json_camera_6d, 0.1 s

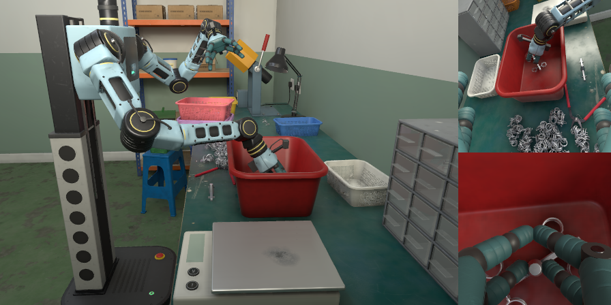R 171 104 1053, 58 78 22, -6 31 -95, 0, tips 19 -7 130, 19 6 130, -19 14 131, -19 -14 131. L -17 -363 1295, 27 75 -61, -93 36 2, 112, tips 19 66 131, 19 -66 131, -19 -66 131, -19 66 131. Camera 487, 0 -95 -32
{"right": {"position": [0.171, 0.104, 1.053], "rotation": [0.811, -0.537, -0.232, -0.065, 0.312, -0.948], "gripper": 0.000, "thumb": [0.019, -0.007, 0.130], "index": [0.019, 0.006, 0.130], "middle": [-0.019, 0.014, 0.131], "ring": [-0.019, -0.014, 0.131]}, "left": {"position": [-0.017, -0.363, 1.295], "rotation": [-0.234, -0.560, -0.795, -0.933, 0.359, 0.022], "gripper": 0.112, "thumb": [0.019, 0.066, 0.131], "index": [0.019, -0.066, 0.131], "middle": [-0.019, -0.066, 0.131], "ring": [-0.019, 0.066, 0.131]}}

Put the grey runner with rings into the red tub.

{"right": {"position": [0.170, 0.119, 1.056], "rotation": [0.812, -0.536, -0.232, -0.064, 0.312, -0.948], "gripper": 0.000, "thumb": [0.019, -0.010, 0.130], "index": [0.019, 0.008, 0.130], "middle": [-0.019, 0.013, 0.130], "ring": [-0.019, -0.013, 0.130]}, "left": {"position": [-0.017, -0.363, 1.295], "rotation": [-0.235, -0.560, -0.794, -0.933, 0.360, 0.022], "gripper": 0.112, "thumb": [0.019, 0.066, 0.131], "index": [0.019, -0.066, 0.131], "middle": [-0.019, -0.066, 0.131], "ring": [-0.019, 0.066, 0.131]}}
